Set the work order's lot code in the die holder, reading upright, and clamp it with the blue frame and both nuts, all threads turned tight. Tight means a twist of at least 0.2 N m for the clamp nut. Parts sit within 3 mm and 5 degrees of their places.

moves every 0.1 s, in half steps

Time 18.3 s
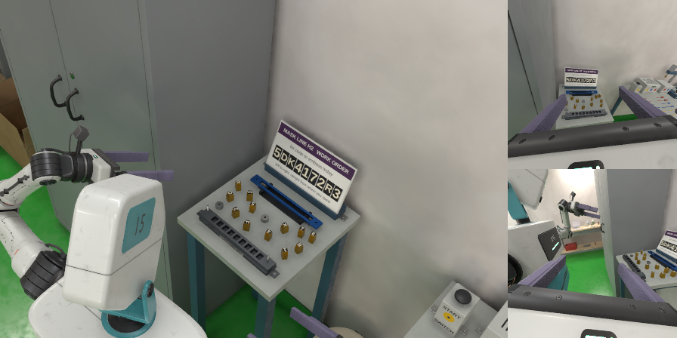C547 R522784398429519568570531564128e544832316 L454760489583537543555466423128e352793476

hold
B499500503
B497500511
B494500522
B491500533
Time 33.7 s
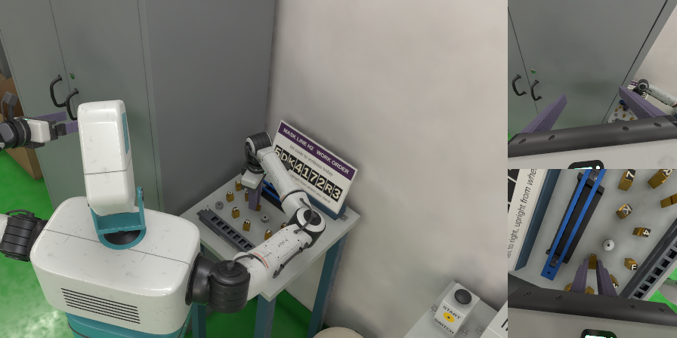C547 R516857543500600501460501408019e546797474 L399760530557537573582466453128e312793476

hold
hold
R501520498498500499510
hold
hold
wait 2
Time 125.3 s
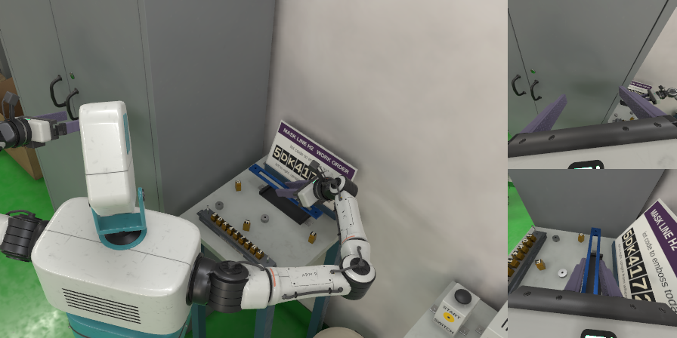C547 R537840546444563554570500572031e573793434 L399760531557537573582466453128e312792475

R445498442
R436500433e513476445
R432500427
R429500423
R429502423
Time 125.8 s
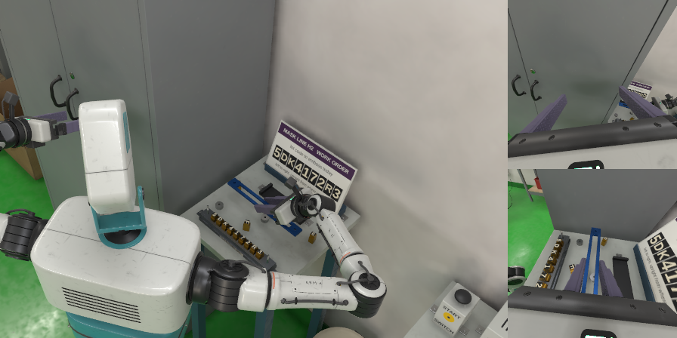C547 R519840527445563555570499571031e576787419 L399760530557537573582466453128e312793476

R430500426
R436498433
R443500442
R458502458
R475502475
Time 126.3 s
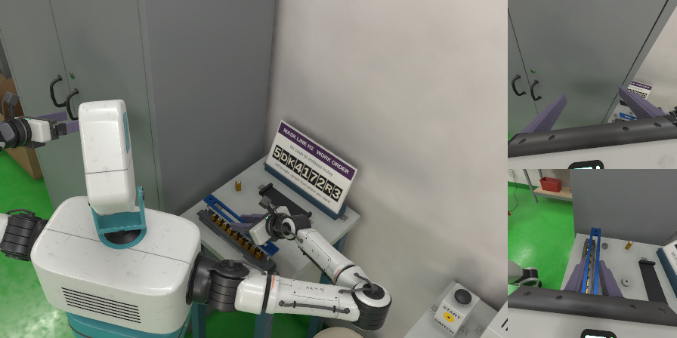C547 R503841511445563554570499572031e576783410 L399760530557537573582466453128e312793476

R490504488
R496508494
R498508499
hold
R502502501
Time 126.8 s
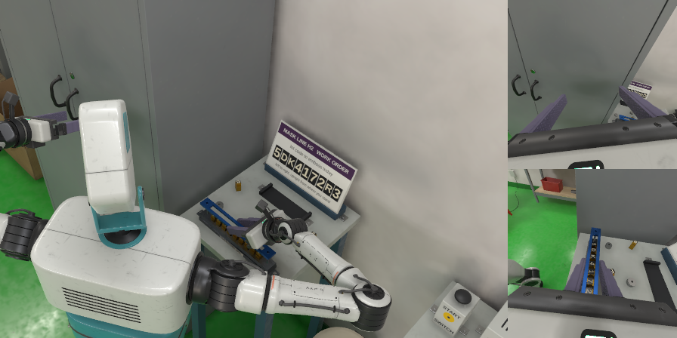C547 R501842509444563554569500572031e576783410 L399760530557537573582466453128e312793476

hold
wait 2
R500500500
R503504499
R503510499
R500514500
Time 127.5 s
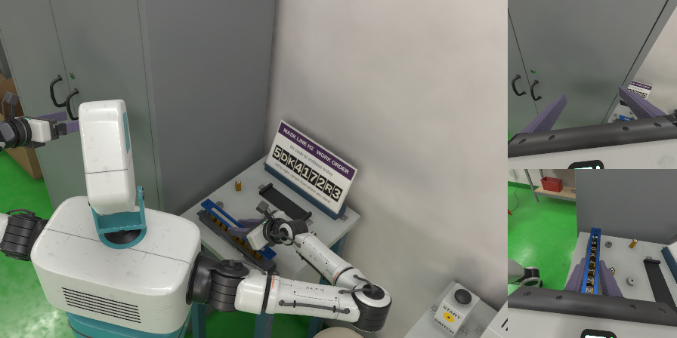C547 R502843509444563554569500572031e576783409 L399760530557537573582466453128e312793476

R500516500
R500518500
R500520500
R500518500
R501516498
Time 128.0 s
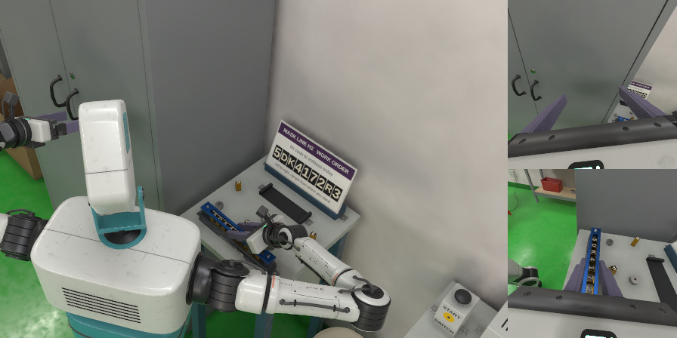C547 R501847509444562555569500572031e576784410 L399760530557537573582466453128e312793476

R501520498
hold
hold
R501508498498500499500
R500496500500500500500
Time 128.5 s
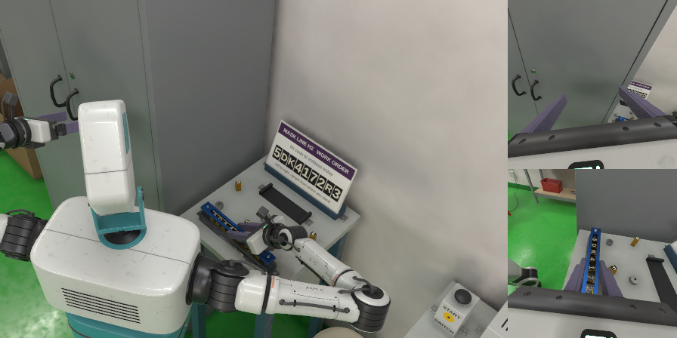C547 R501847509444562555570499572031e576784410 L399760530557537573582466453128e312793476

R500486500
R500476500
R500476500
R500478500
R500484500
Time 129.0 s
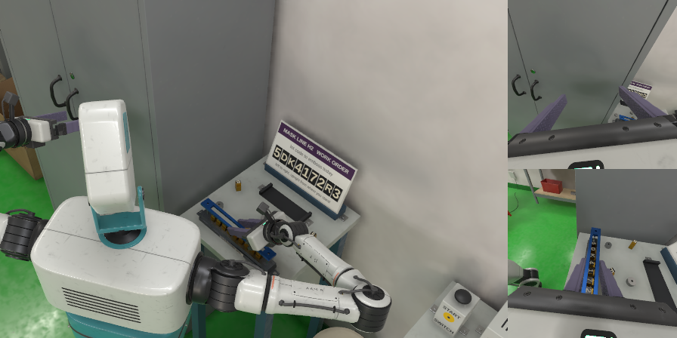C547 R502842509444562555570499572031e576783409 L399760530557537573582466453128e312793476

R498492499
hold
R499498502
hold
hold
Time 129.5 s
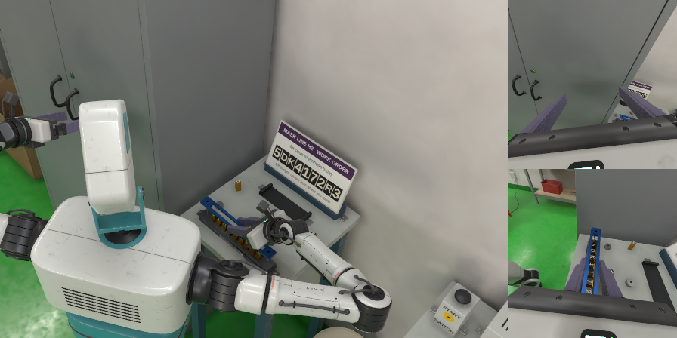C547 R501841509444562555569499572031e576783409 L399760530557537573582466453128e312793476

R501502498
R501504498498500499500
R501510498
R500516500498500499500
R501520498
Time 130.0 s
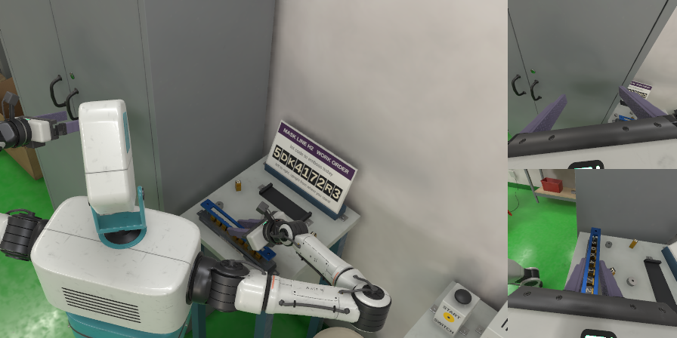C547 R501844509444563554569500572031e576783409 L399760530557537573582466453128e312793476

R501522498
R500522500
R500520500
R500516500
R500512500
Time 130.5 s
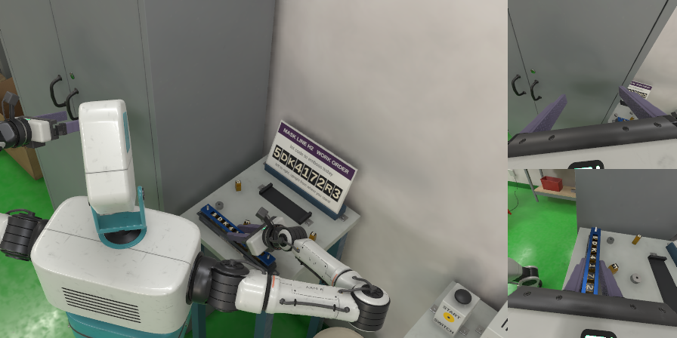C547 R501850509444563554569500572031e576785411 L399760530557537573582466453128e312793476

hold
hold
R500502500500500500514
hold
hold
R500502500
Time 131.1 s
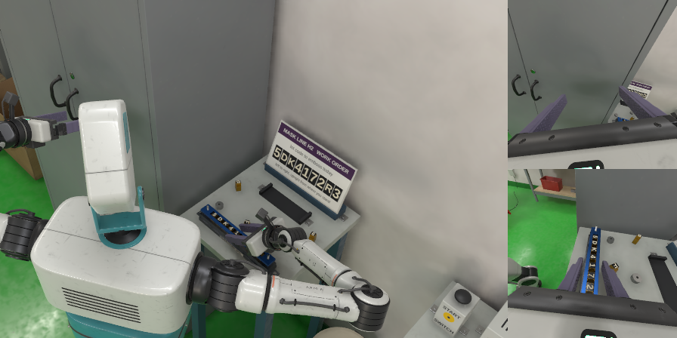C547 R501850509444563554570500572045e576785411 L399760530557537573582466453128e312793476

R500498500
R500482500
R500466500499500497500
R497464507501496492500
R494470515502488484500
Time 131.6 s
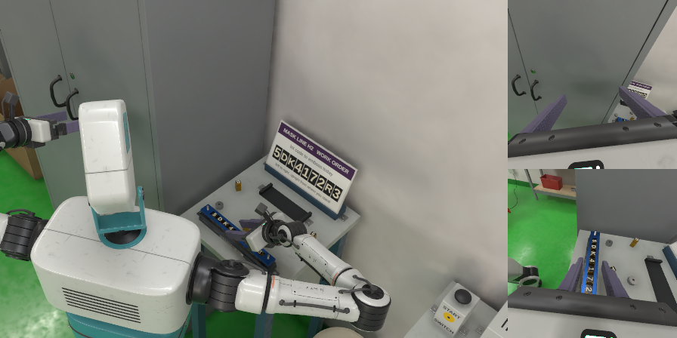C547 R501845509445564554569499572045e576784411 L399760530557537573582466453128e312793476

R485484528501476468500e499516564
R482500542503466454493e490524605
R478506556501454442500e477526639
R476506562498444437500e458512660
R476504563494438438500
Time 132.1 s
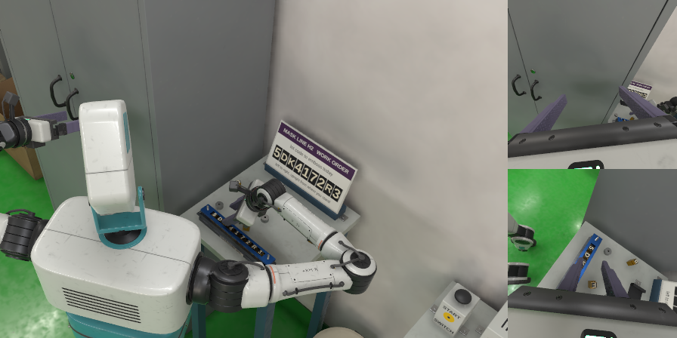C547 R496843522462585536530475592039e571789441 L399760530557537573582466454128e312792476

R476504562490434443500
R475504559486432447500
R476504557482432452500
R479502550480442462500
R484502537483454472500
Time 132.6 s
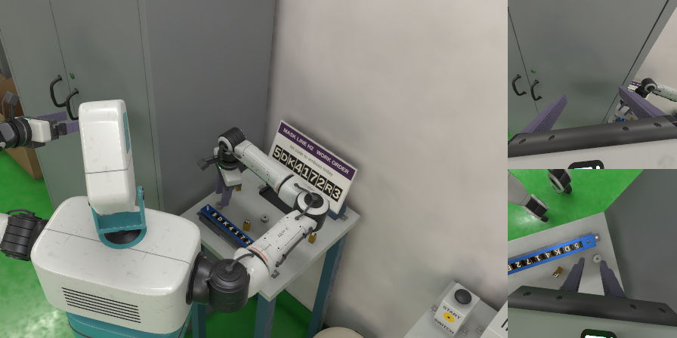C547 R490844538493600506461492592038e545782478 L399760531557537573582466454128e312792476

R491508522491470484500
R496514511497486492500
R500522504499496497500
R499526502
R499520502
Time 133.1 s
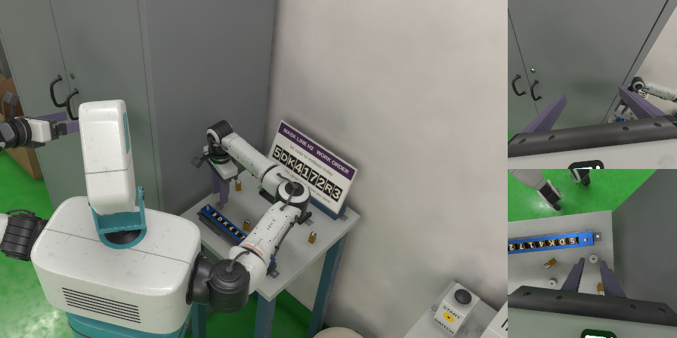C547 R489848542500600500448500585038e537782484 L399760530557537573582466453128e312793476

R500512500
hold
hold
hold
R498508499
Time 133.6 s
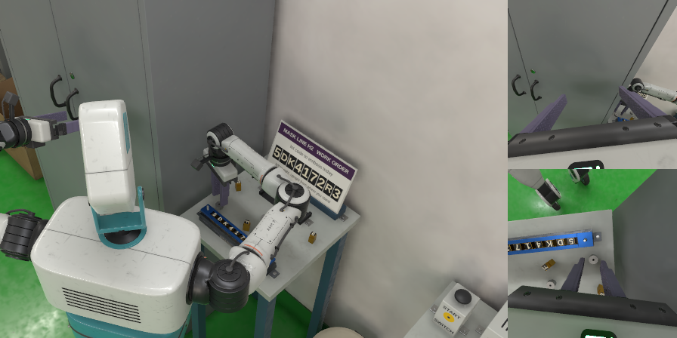C547 R489850542500600500448500585038e537783483 L399760530557537573582466453128e312793476

R497518501
R497532501
R497538501
R497532501500498500500
R499522502
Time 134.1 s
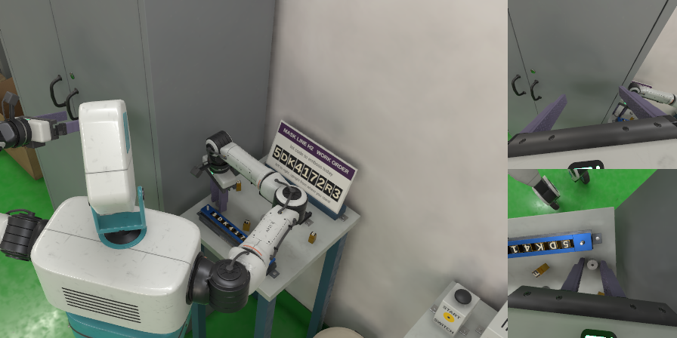C547 R488858542500600500447500585038e536787484 L399760530557537573582466453128e312793476

R500510500
hold
R500500500
R500500500500500500462
hold
R500500500
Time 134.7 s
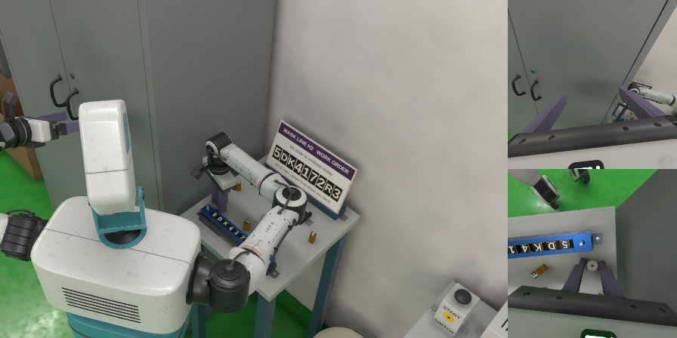C547 R488859542500600500447500585025e535787484 L399760530557537573582466453128e312793476

hold
hold
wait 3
R500484500
R500466500
R500440500
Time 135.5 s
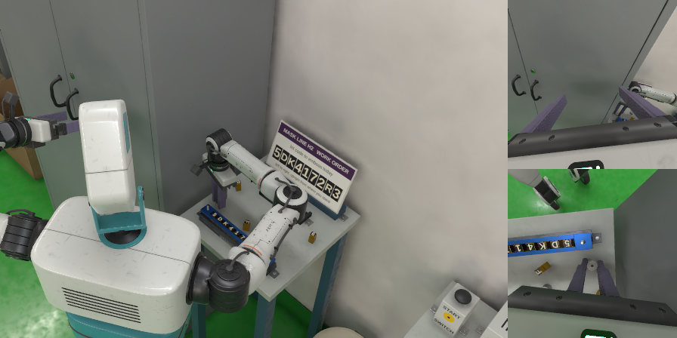C547 R488855542500600500447500585024e536786484 L399760530557537573582466453128e312793476

R500422500
R500422500
R501438498500494500500
R498464495498480499500
R493486491498462499500
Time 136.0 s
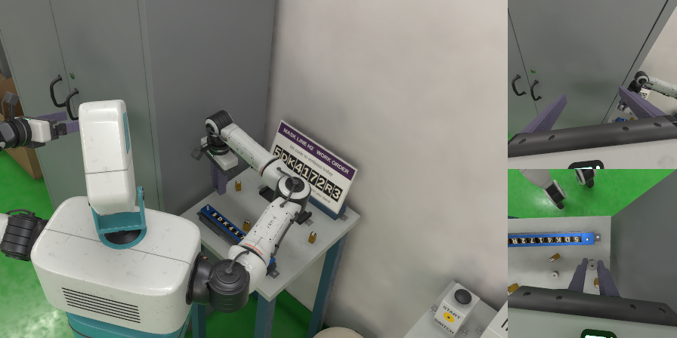C547 R488838541500600500438500579024e536777484 L399760530557537573582466453128e312793476

R489496485500438500500
R489500479500420500500
R488500476500410500500
R486500475500406500500
R484500475498406499500
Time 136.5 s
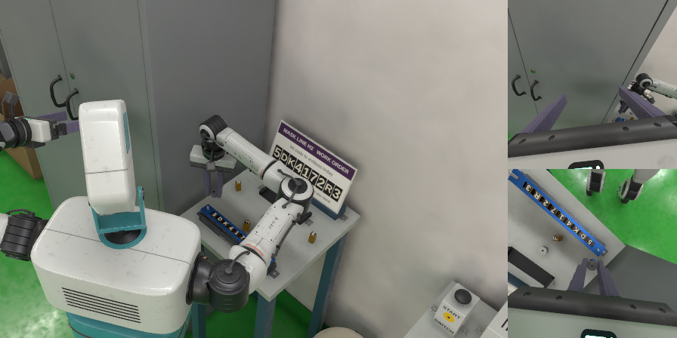C547 R485838536500600501402500519024e538777483 L399760530557537573582466453128e312793476

R486500475498406499500
R487500478500408500500
R486500480499414502500
R489502483500432500500
R494506489500454500500
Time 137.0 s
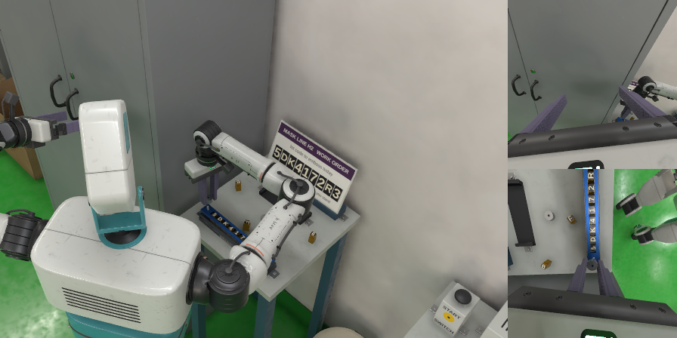C547 R481838530500600500421500439024e539777483 L399760530557537573582466453128e312793476

R496512494500476500500
R499516497500490500500
R501514498
R500510500
hold
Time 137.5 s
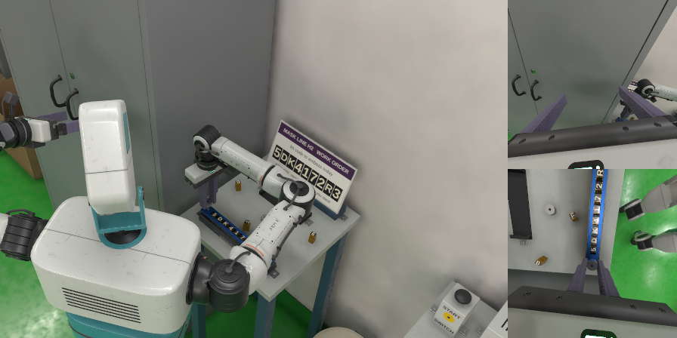C547 R481842529500600500426500433024e539779482 L399760530557537573582466453128e312793476

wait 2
R501502498
R501504498
R501508498
R500512500
R500514500
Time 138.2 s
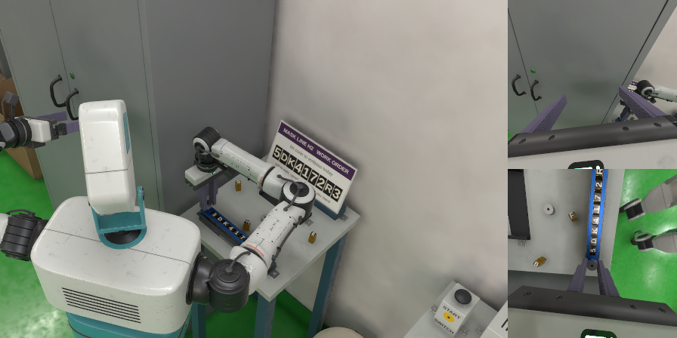C547 R481843529500600500426500433024e539780482 L399760530557537573582466453128e312793476

R500514500
R500512500
R500510500
hold
hold
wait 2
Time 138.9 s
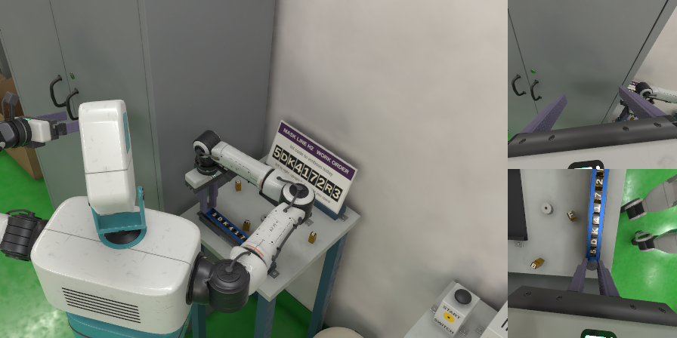C547 R481846529500600500426500433024e539781482 L399760530557537573582466453128e312793476

R498502499500546500500
R498502499500594500500
R498502499500608500500
R497502501500610500500
R497502501500610500500
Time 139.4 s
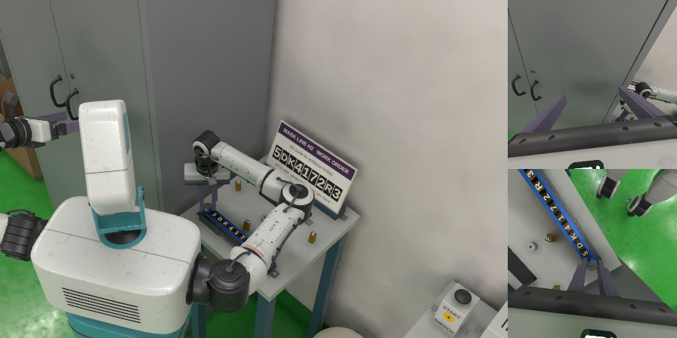C547 R480846529500600500400500503024e539782482 L399760530557537573582466453128e312793476

R499502502500610500500
R499502502500610500500
R499502502500610500500
R501502503500610500500
R501502503500610500500
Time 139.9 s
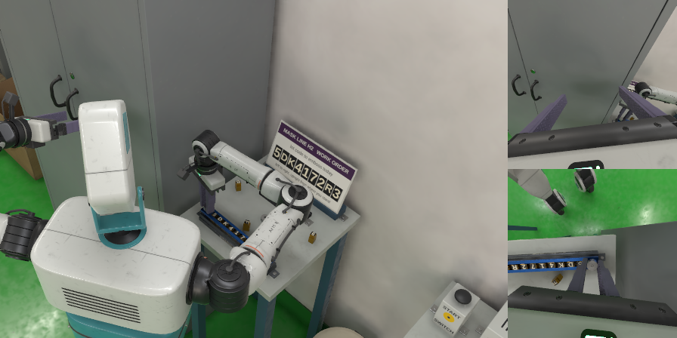C547 R480846529500600500452500588024e538784482 L399760530557537573582466453128e312793476

R501502503500610500500
R501502503500610500500
R502502501500610500500
R502502501500610500500
R502502501500608500500
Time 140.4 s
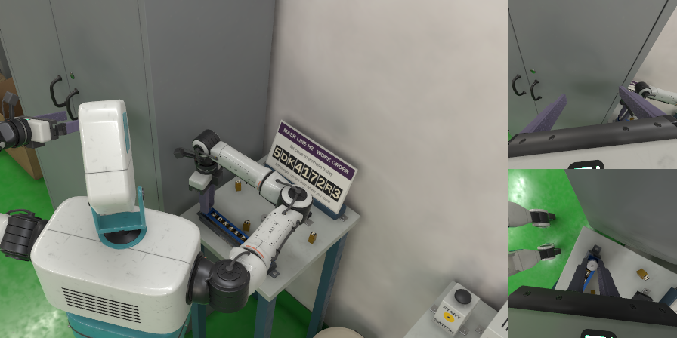C547 R480846530500600500543500590024e538785482 L399760530557537573582466453128e312793476

R503502499500608500500
R503502499500610500500
R503502499500610500500
R503502499500610500500e503500499
R503502499500610500500
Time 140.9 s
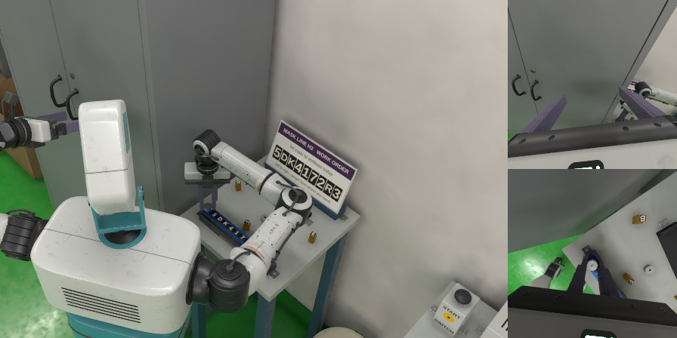C547 R480846530500600500600500508024e538786482 L399760530557537573582466453128e312793476

R503502497500610500500
R501502496500610500500
R501502496500608500500
R501502496500608500500
R500502496500610500500
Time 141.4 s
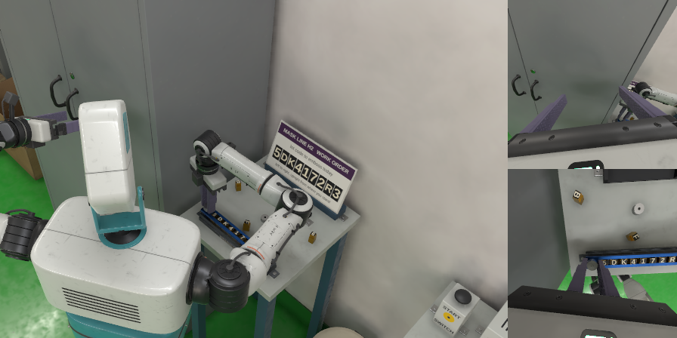C547 R481846530500600500548500412024e538788482 L399760530557537573582466453128e312793476

R499502497500610500500
R499502497500608500500
R499502497500602500510
R499502497500564500508
hold
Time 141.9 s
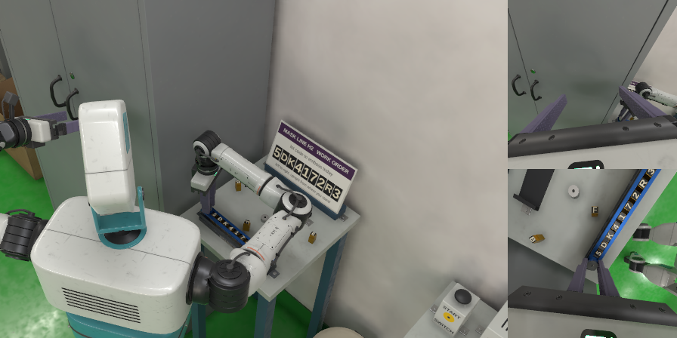C547 R481846529500600500463500407024e538790482 L399760530557537573582466453128e312793476

hold
R499500502500492500500
R499500502500454500500
R499498502500412500500
R500498500500394500500
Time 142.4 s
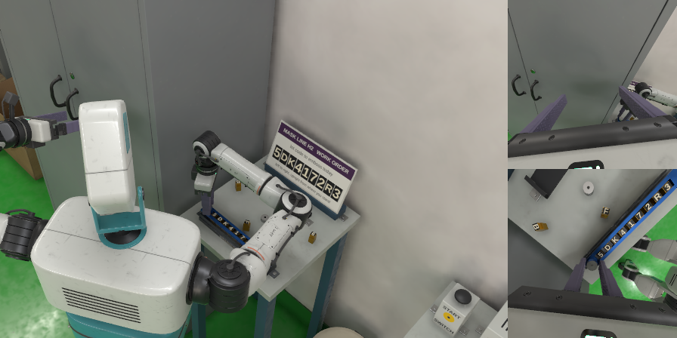C547 R481847529500600500494500400032e538790482 L399760530557537573582466453128e312793476

R500500500500390500500
R500500500500390500500
R499500502500390500500
R499500502500390500500
R500500500500390500500
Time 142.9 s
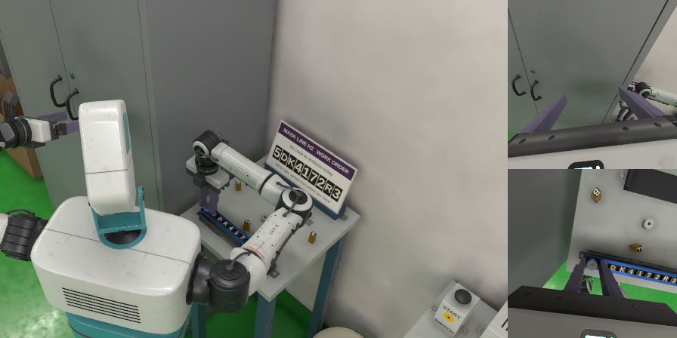C547 R481846529500600500577500436032e538787482 L399760530557537573582466453128e312793476

R500500500500392500500
R500500500500392500500
R497498501500390500500
R498498499500390500500
R498500499500390500500
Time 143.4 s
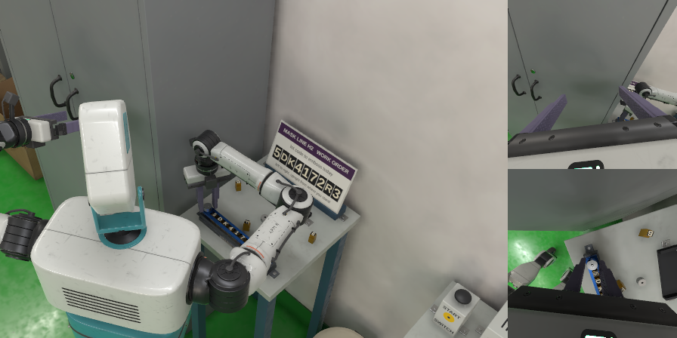C547 R480846529500600500590500544032e538785482 L399760530557537573582466453128e312793476

R500500500498390499500
R500500500498390499500
R500500500500392500500
R500500500500392500500
R500500500500390500500
